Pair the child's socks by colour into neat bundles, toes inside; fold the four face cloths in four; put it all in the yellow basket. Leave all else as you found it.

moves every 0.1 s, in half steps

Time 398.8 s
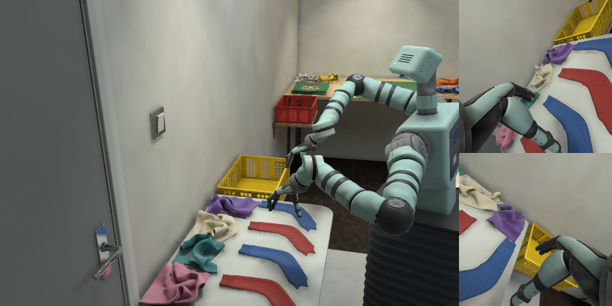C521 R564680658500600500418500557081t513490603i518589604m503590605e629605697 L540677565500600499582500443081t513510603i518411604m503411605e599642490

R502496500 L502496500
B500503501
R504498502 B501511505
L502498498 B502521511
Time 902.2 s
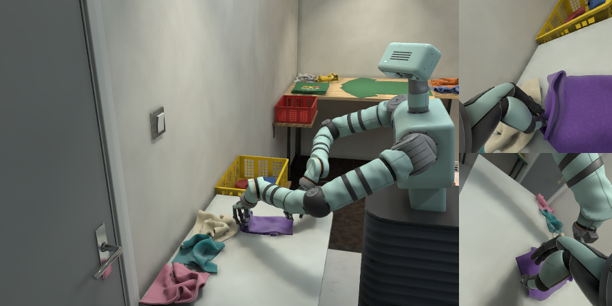C521 R556711612497600499413497451030t512518604i518560605m503560605e604652692 L505718618502600498572497430001t514475605i518461605m503463605e563659544

R494504501500466498500e490470505
R494504501498466500500
R494504501498466500500
R494506501500466500500
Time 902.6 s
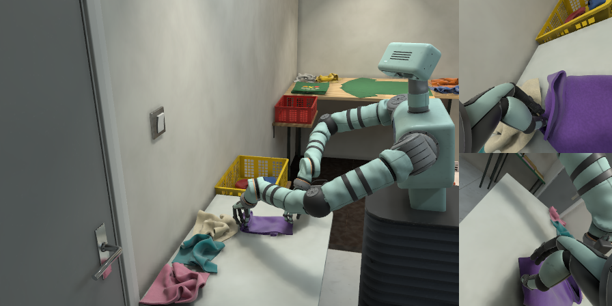C521 R555712612498600498429497430030t512518604i518560605m503560605e602646693 L505718618502600498572497430001t514475605i518461605m503463605e563659544

R492506499500466500500
R492506499500466500500
R492504499500466500500
R490506499500466500500
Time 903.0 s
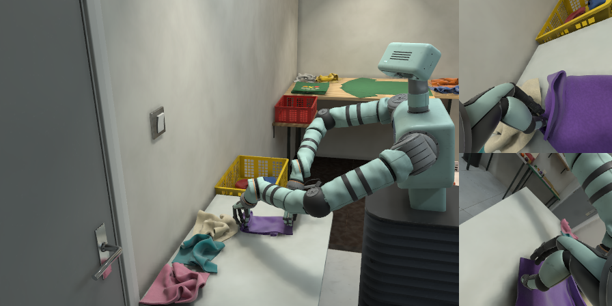C521 R552714612499600498449498414030t512518604i518560605m503560605e598639690 L505718618502600498572497430001t514475605i518461605m503463605e563659544

R490508497500466500500
R494510497500466500500
R496512498500466500500
R500516500500472500500
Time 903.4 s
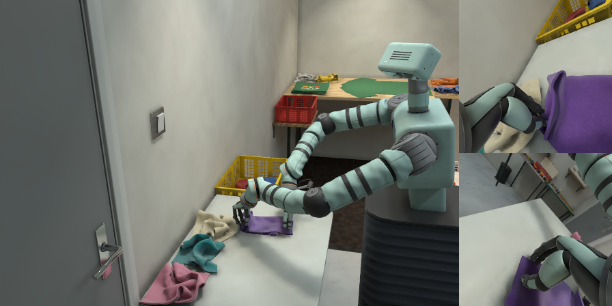C521 R550717612500600498473498404030t512518604i518560605m503560605e598645686 L505718618502600498572497430001t514475605i518461605m503463605e563659544

R502518500500480502500
R502520500500490502500
R504518500
R504512500
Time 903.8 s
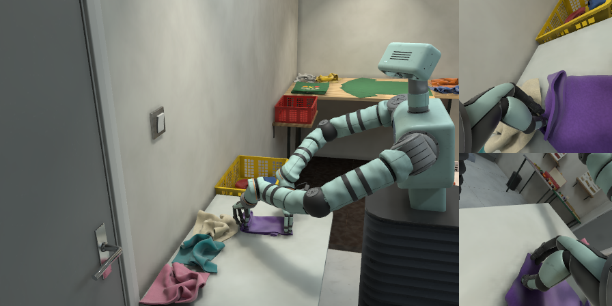C521 R550722612500600497482497402030t512518604i518560605m503560605e599650684 L505718617502600498572497430001t514475605i518461605m503463605e563659544

Rm500501500
Ri500501500
Rt501501501
Rt501502501i500498501m500498501
Rt501504500i500496500m500496500
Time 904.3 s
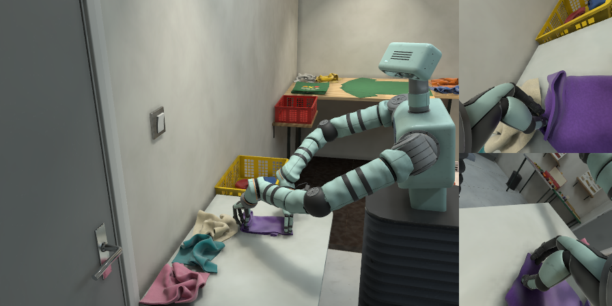C521 R550722611499600498482498402029t512518604i518560605m503560605e599650684 L505718618502600498572497430001t514475605i518461605m503463605e563659544

Rt501505500i500495500m500496500
Ri500494500m500495500
Rt501502500i500495500m500496500
Rt501500500i500495500m500496500
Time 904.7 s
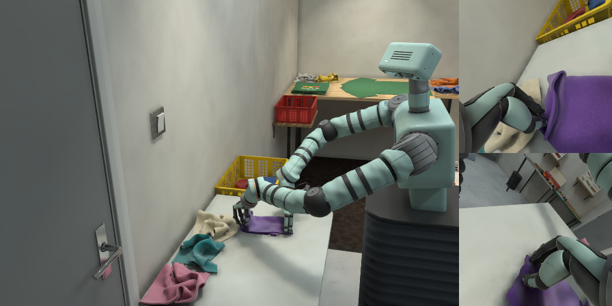C521 R550722612499600498482498402022t512519605i518554606m503554605e599650684 L505718618502600498572497430001t514475605i518461605m503463605e563659544

Ri500494500m500496500
Ri500494500m500496501
Ri500494500m500496501
Ri500494500m500495500
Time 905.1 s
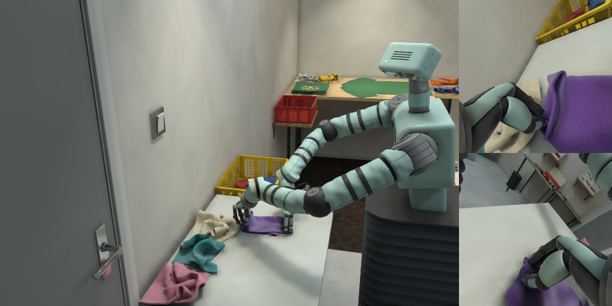C521 R550721611499600498482498402017t512519604i518548606m503549605e599650684 L505718617502600498572497430001t514475605i518461605m503463605e563659544

Ri500494499m500495500
Ri500493498m500495500
Ri500494498m500495500
Rm500495500
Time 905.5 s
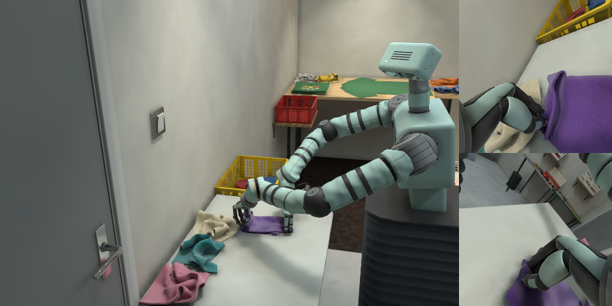C521 R550722611499600498482498402010t512519604i518540604m503543605e599650684 L505718617502600498572497430001t514475605i518461605m503463605e563659544

Rm500496500
Rt501506500i500501501m501500500
Rt501514498i499496499m500498499
Rt502522495i499491496m500496498
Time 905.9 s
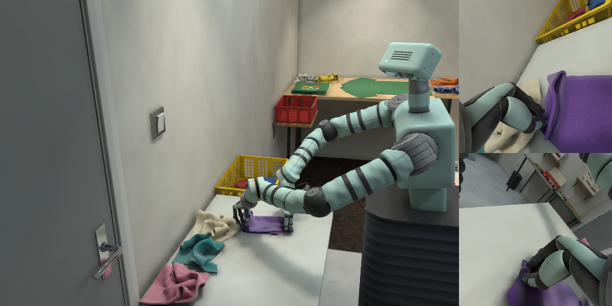C521 R550722612499600498482498402006t512521604i517539604m504540604e599650684 L505718618502600498572497430001t514475605i518461605m503463605e563659544

Rt502523493i499488494m500494497
Rt503522493i498488494m501493497
Rt502522493m501494498
hold
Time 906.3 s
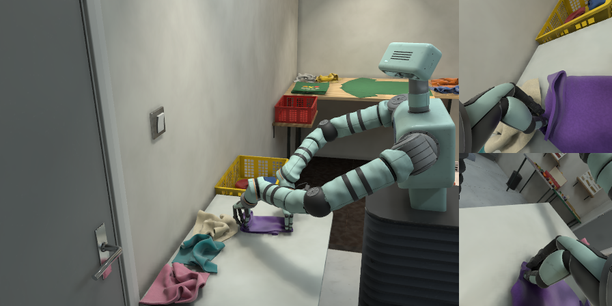C521 R550722612499600498482498402001t512525604i517538604m505538604e599650684 L505718618502600498572497430001t514475605i518461605m503463605e563659544

Ri499487494
hold
Rt503522492
hold
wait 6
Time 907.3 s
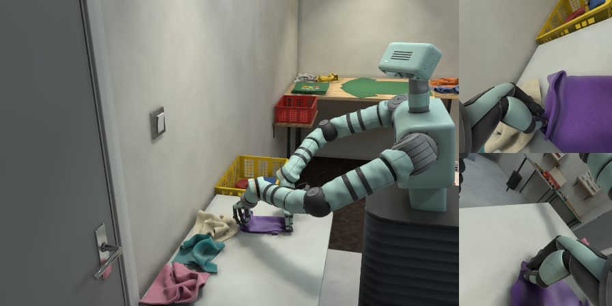C521 R550722612499600498482498402000t512525604i517537604m506537605e599650684 L505718618502600498572497430001t514475605i518461605m503463605e563659544

R504500504
R504492504e498492504
R503482506
R505472508
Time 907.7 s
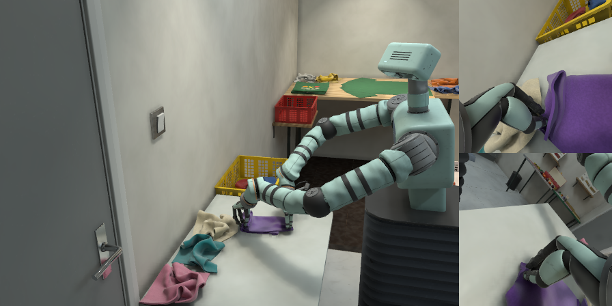C521 R550719612499600498482498402000t512525604i517537604m506538605e598648685 L505718617502600498572497431001t514475605i518461605m503463605e563659544

R507466507
R505468508
R505474506
R502480504
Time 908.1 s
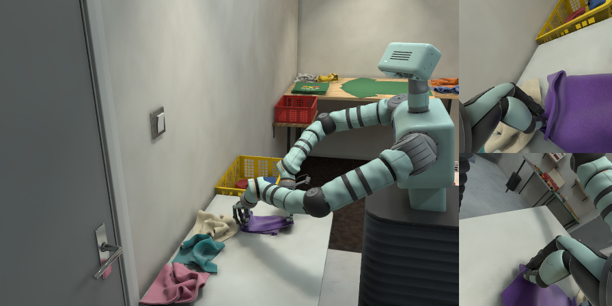C521 R550713614499600498482498402000t512525604i517537604m506538605e598644688 L505718617502600498572497431001t514475605i518461605m503463605e563659544

R502488502
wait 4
R504498500
hold
hold
L500494502t501477492
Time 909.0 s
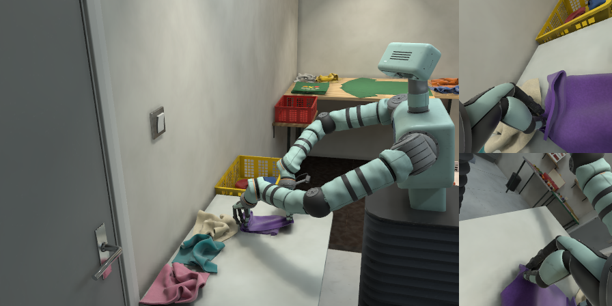C521 R551713614499600498482497402000t512525604i517537604m506538605e598643689 L505718618502600498572497431001t514475605i518461605m503463605e563659544

L498492502t500484495i499506497m501499499
L498492502t499497498i500490501m499485501
L498492502t499507499i500481501m499475502
Lt499509500i499481500m501481500
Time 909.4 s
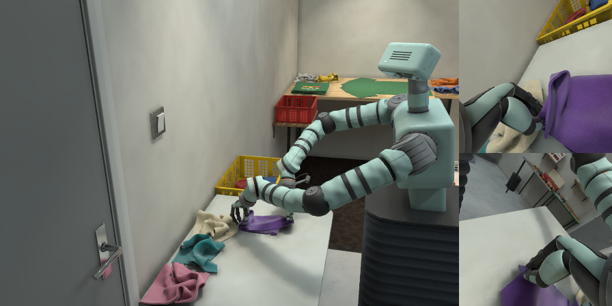C521 R551713614500600497482497402000t512525604i517537604m506538605e598643689 L504717618503600498572497430019t513477604i518448606m502444606e563658545

Lt499510500i499485499m501489499
Lt499504501i500493500
Lt500501500i500498500
Li500501500
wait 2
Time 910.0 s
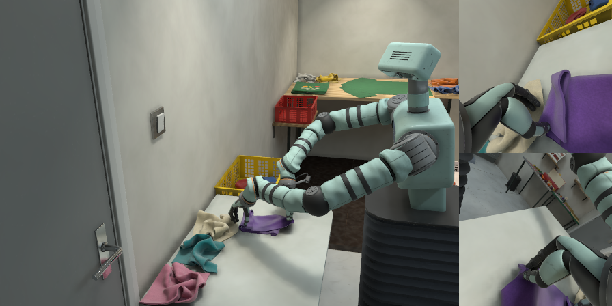C521 R551713614499600498482497402000t512525604i517537604m506538605e598643689 L504717618502600498572497430032t513483604i518439605m503438605e563658545

hold
hold
hold
L502496502
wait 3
R504490504 L504482496
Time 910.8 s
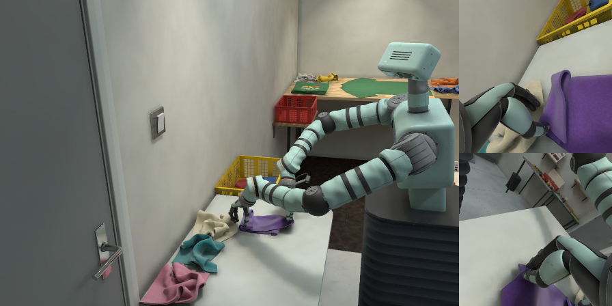C521 R551713614499600497482497402000t512525604i517537604m506538605e598643689 L504717618502600498572497430032t513483604i518439605m503438605e563658545

R505482508 L503468494
R505476510 L503458490
R507474511 L504454483500502500500
R508474517500504500500 L510462477500506500500
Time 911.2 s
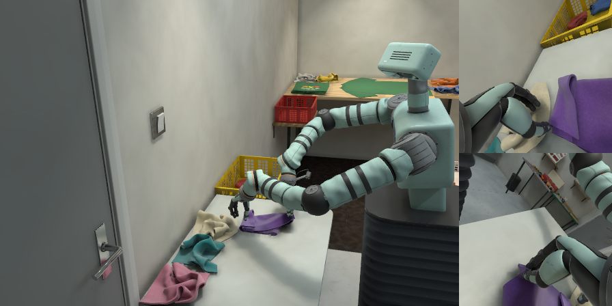C521 R551709616499600497482497402000t512525604i517537604m506538605e599640692 L504709616502600498571497430032t513483604i518439605m503438605e561655540

R510476519500510498500 L515472470502512502500
R512478521498514500500 L528478463504516504500
R512482521498516500500e509470525 L541482453504518504500
R512484521500518500500e506468519 L551486452504520502500
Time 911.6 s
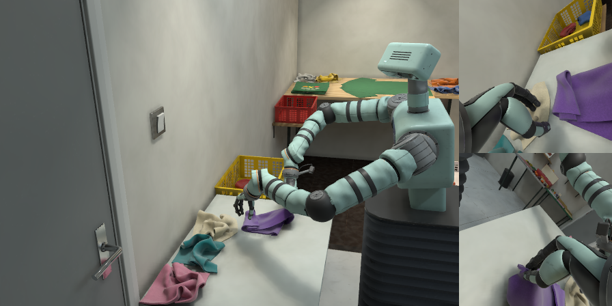C521 R553704621499600497472496404000t512525604i517537604m506538605e601634697 L510704608499600500563501423032t513483604i518439605m503438605e563654527

R512486519500518500500 L556490458504520502500
R510490519500514498500 L557494468504518502500
R508494519500512498500m498493496 L558500478502516500500
R508496517500510500500 L557506484500516498500
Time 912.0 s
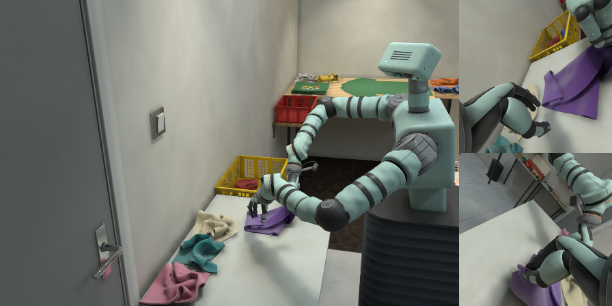C521 R555703625499600497461497408000t512525604i517537604m506538605e603629701 L522703600497600503552504415032t513483604i518439605m503438605e568654514

R508494515500508500500 L557510488500516498500
R507496513500506500500 L555512492500514498500
R505498512500506500500 L550514495500514498500
R505496508500506500500 L542514498500512498500
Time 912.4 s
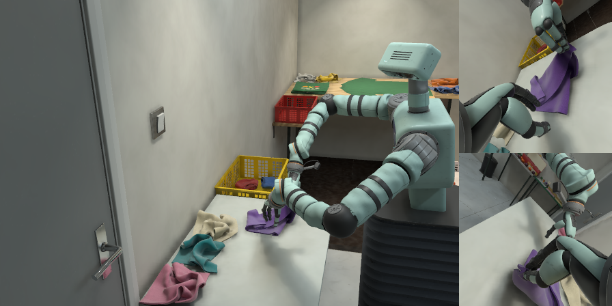C521 R556702628499600497456496410000t512525604i517537604m506538605e604627704 L533707598499600503542503409032t513483604i518439605m503438605e571656509

R505496506 L532508501500508500500
L518504500
hold
hold
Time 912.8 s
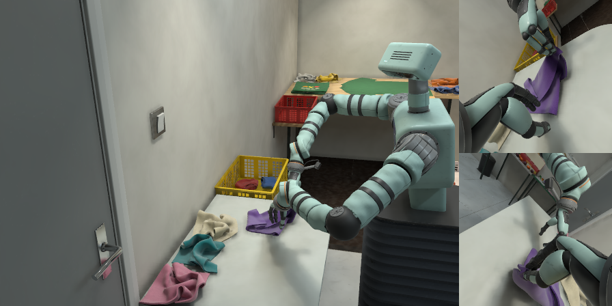C521 R556702629499600497455496411000t512525604i517537604m506538605e605627704 L537709598499600503539503408032t513483604i518439605m503438605e573657507

hold
R500486500500504502500 L499494490500502500500
R498474498500508502500 L495490476500504500500
R497462494498510500500 L492486465500506500500
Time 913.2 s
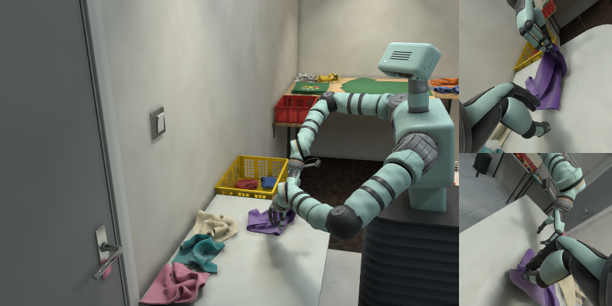C521 R555699628498600497451496413000t512525604i517537604m506538605e605625704 L536707594499600503537503407032t513483604i518439605m503438605e573655506

R495454494498512500500 L489484457500508500500
R493448493498512502500 L487484451500508500500
R493444491496514502500 L486484447500508500500
R491444489496516502500e497466494 L488482447500510500500
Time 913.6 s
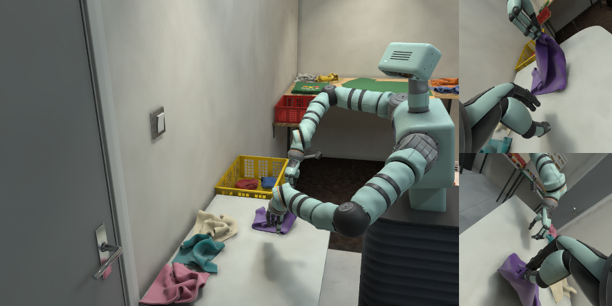C521 R553687627496600495442493419000t512525604i517537604m506538605e605618705 L533704583499600503530503405032t513483604i518439605m503438605e575649499

R491444489496516502500e497462492 L489482451500510500500
R491444487498514502500e499466494 L489482453500510500500
R491444487498514502500 L491484453500510500500
R491444487496514502500 L491484455500510500500
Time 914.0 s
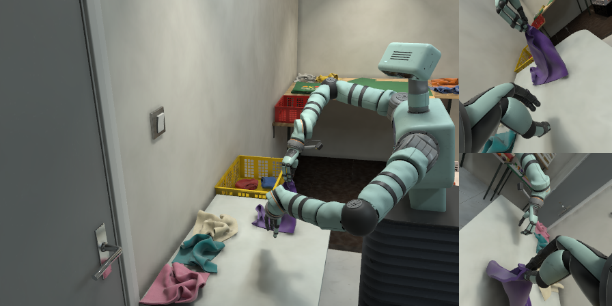C521 R550676624494600493433491426000t511525604i517537604m506538605e605610703 L530701572499600504522504403032t513483604i518439605m503438605e578644493

R490444485496516502500 L492484459500510500500
R490446485496520504500 L494484460500508500500
R492446483497524506500 L494486460498506500500
R492446481497526508500 L494486462498506500500
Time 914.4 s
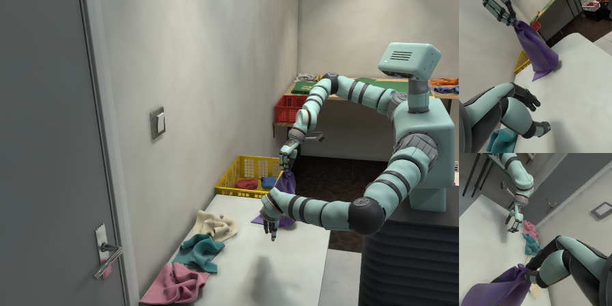C521 R547664620489599492423487438000t511525604i517537604m506538605e604604701 L528698563499600504516504401032t513483604i518439605m503438605e581641489

R490448481495526509500 L496486464500506500500
R490448479495526509500 L498486466500506500500
R490448477497528508500 L498484466500506500500
R490448477497528508500 L498486466500506500500
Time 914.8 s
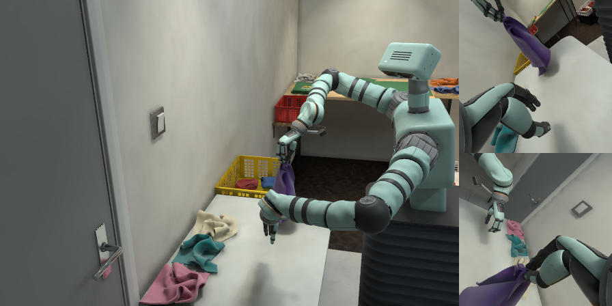C521 R544653615481598492412480456000t511525604i517537604m506538605e602599696 L527696555500600504512504401032t513483604i518439605m503438605e583639486

R489450475497526508500 L501488468498506500500
R489450473495526509500 L501486470498506500500
R489450473495526509500 L503486472500506500500
R489454473497524508500 L503488476500504500500
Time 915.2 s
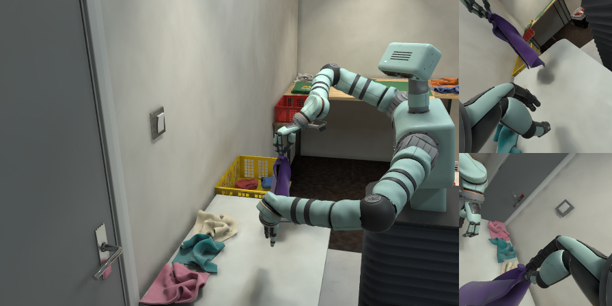C521 R540642608474596493407473475000t510525604i517537604m506539605e600592687 L527693548500600504507504400032t513483604i518439605m503438605e586637484

R490460477497522508500 L504490479500504500500
R494468481499518506500 L504490483
R497476486498512504500 L503492490498502500500
R499484494498506504500
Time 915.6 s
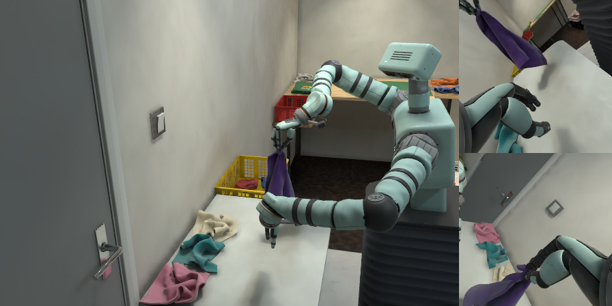C521 R538636604470595495406469487000t510525604i517537604m506539606e599588679 L527692545500600503505503400032t513483604i518439605m503438605e587635483

hold
L502496502
hold
hold
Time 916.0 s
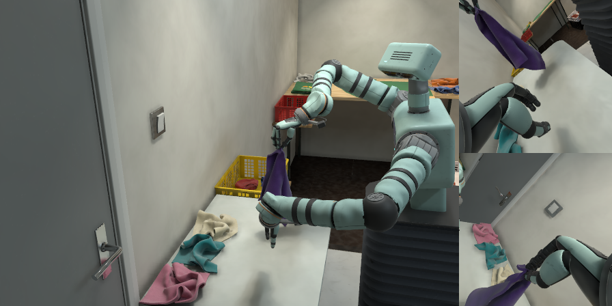C521 R538636604469595495406469487000t510525604i517537604m506539606e599587679 L527692545500600503505503400032t513483604i518439605m503438605e587635483

hold
hold
hold
hold
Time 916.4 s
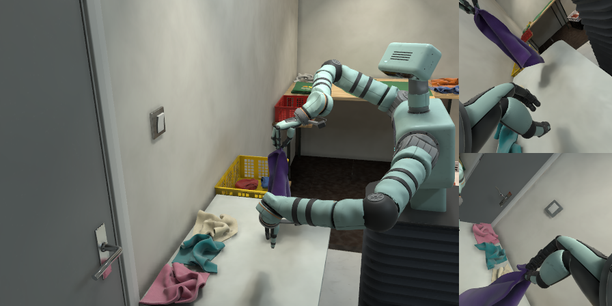C521 R538636604469595495406469487000t510525604i517537604m506539606e599587679 L527692545500600503505503400032t513483604i518439605m503438605e587635483

hold
hold
hold
hold
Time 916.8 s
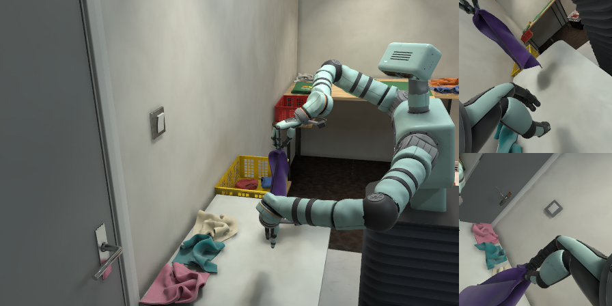C521 R538636604469595495406469487000t510525604i517537604m506539606e599587679 L527692545500600503505503400032t513483604i518439605m503438605e587635483

hold
hold
hold
hold
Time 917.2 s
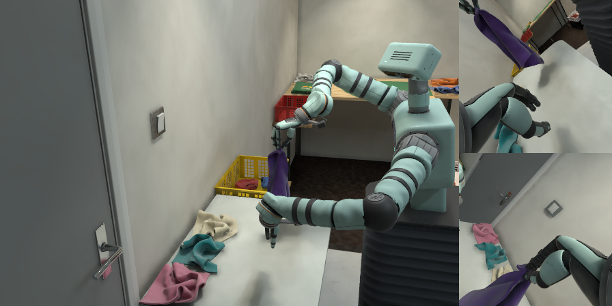C521 R538636604469595495406469487000t510525604i517537604m506539606e599587679 L527692545500600503505503400032t513483604i518439605m503438605e587635483

hold
hold
hold
hold
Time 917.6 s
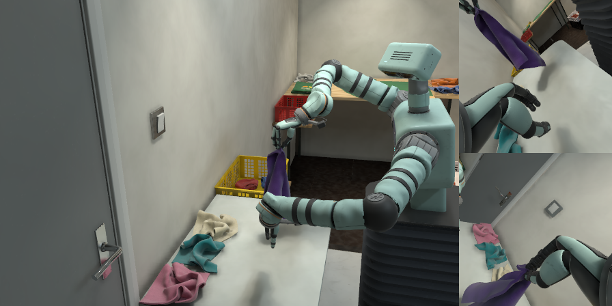C521 R538636604469595495406469487000t510525604i517537604m506539606e599587679 L527692545500600503505503400032t513483604i518439605m503438605e587635483

hold
hold
hold
hold
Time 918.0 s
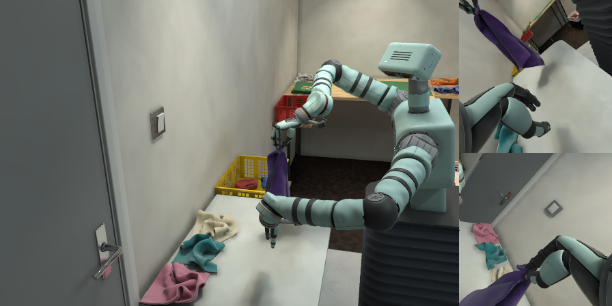C521 R538636604469595495406469487000t510525604i517537604m506539606e599587679 L527692545500600503505503400032t513483604i518439605m503438605e587635483

hold
hold
hold
hold
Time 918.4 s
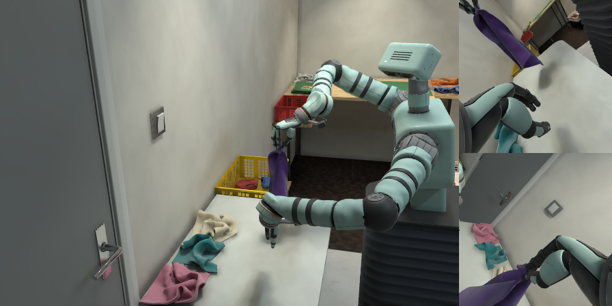C521 R538636604469595495406469487000t510525604i517537604m506539606e599587679 L527692545500600503505503400032t513483604i518439605m503438605e587635483

hold
hold
hold
hold
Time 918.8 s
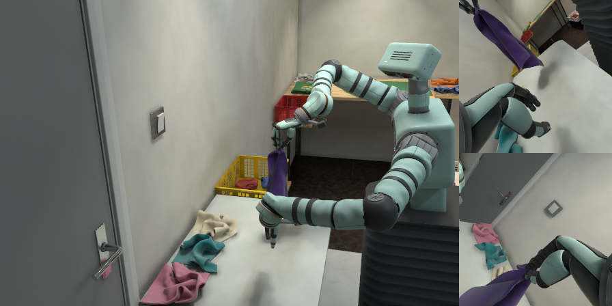C521 R538636604469595495406469487000t510525604i517537604m506539606e599587679 L527692545500600503505503400032t513483604i518439605m503438605e587635483

hold
hold
hold
hold
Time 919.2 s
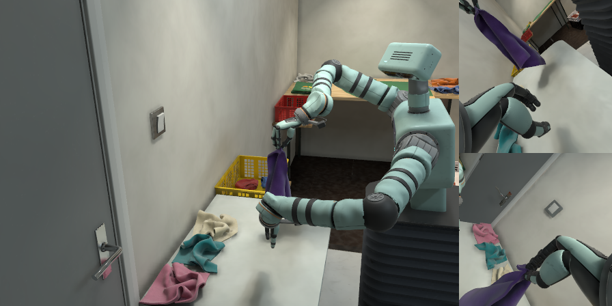C521 R538636604469595495406469487000t510525604i517537604m506539606e599587679 L527692545500600503505503400032t513483604i518439605m503438605e587635483

hold
hold
hold
hold
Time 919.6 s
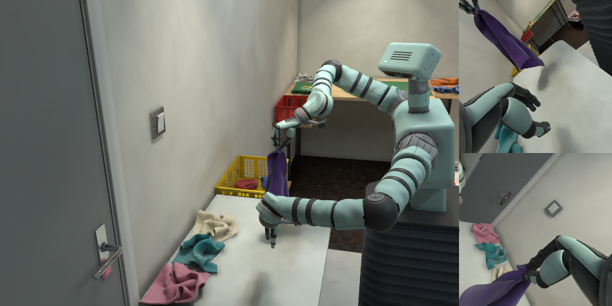C521 R538636604469595495406469487000t510525604i517537604m506539606e599587679 L527692545500600503505503400032t513483604i518439605m503438605e587635483

hold
hold
hold
hold
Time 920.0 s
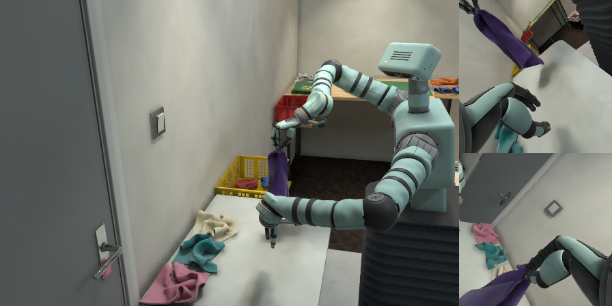C521 R538636604469595495406469487000t510525604i517537604m506539606e599587679 L527692545500600503505503400032t513483604i518439605m503438605e587635483

hold
hold
hold
hold
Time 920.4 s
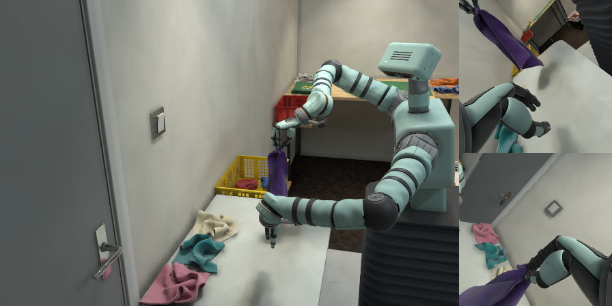C521 R538636604469595495406469487000t510525604i517537604m506539606e599587679 L527692545500600503505503400032t513483604i518439605m503438605e587635483

hold
hold
hold
hold
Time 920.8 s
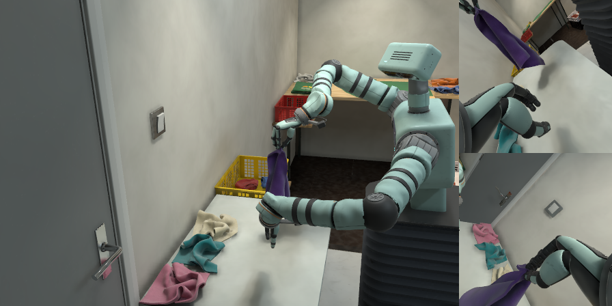C521 R538636604469595495406469487000t510525604i517537604m506539606e599587679 L527692545500600503505503400032t513483604i518439605m503438605e587635483

hold
hold
hold
hold
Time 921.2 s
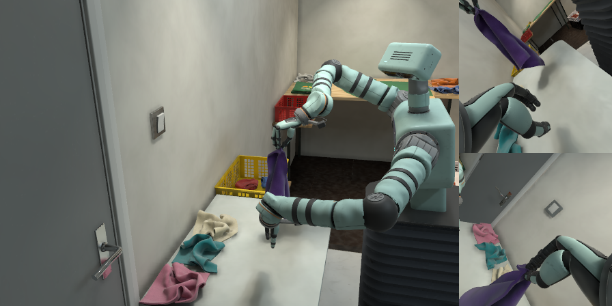C521 R538636604469595495406469487000t510525604i517537604m506539606e599587679 L527692545500600503505503400032t513483604i518439605m503438605e587635483

hold
hold
hold
hold
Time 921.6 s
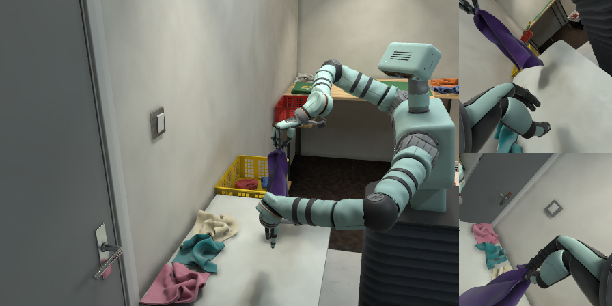C521 R538636604469595495406469487000t510525604i517537604m506539606e599587679 L527692545500600503505503400032t513483604i518439605m503438605e587635483

hold
hold
hold
hold
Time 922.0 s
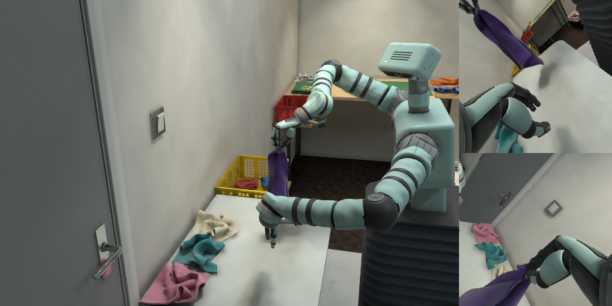C521 R538636604469595495406469487000t510525604i517537604m506539606e599587679 L527692545500600503505503400032t513483604i518439605m503438605e587635483

hold
hold
hold
hold
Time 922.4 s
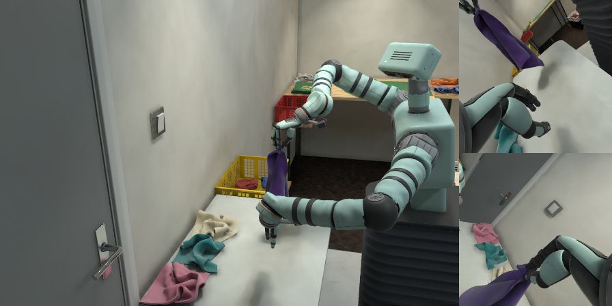C521 R538636604469595495406469487000t510525604i517537604m506539606e599587679 L527692545500600503505503400032t513483604i518439605m503438605e587635483

hold
hold
hold
hold
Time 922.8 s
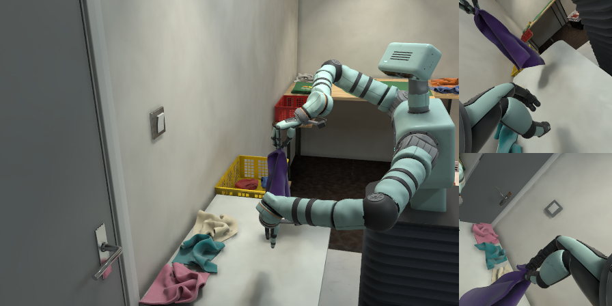C521 R538636604469595495406469487000t510525604i517537604m506539606e599587679 L527692545500600503505503400032t513483604i518439605m503438605e587635483

hold
hold
hold
hold
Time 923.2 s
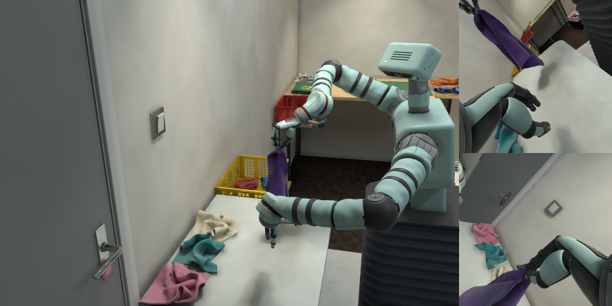C521 R538636604469595495406469487000t510525604i517537604m506539606e599587679 L527692545500600503505503400032t513483604i518439605m503438605e587635483

hold
hold
hold
hold
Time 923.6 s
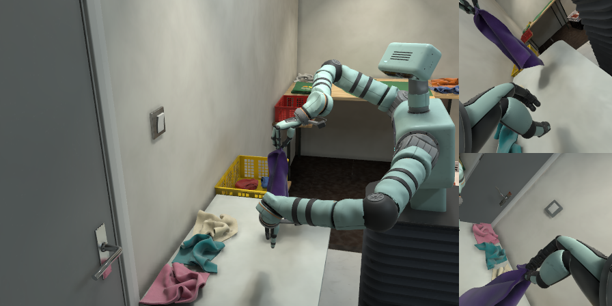C521 R538636604469595495406469487000t510525604i517537604m506539606e599587679 L527692545500600503505503400032t513483604i518439605m503438605e587635483

hold
hold
hold
hold
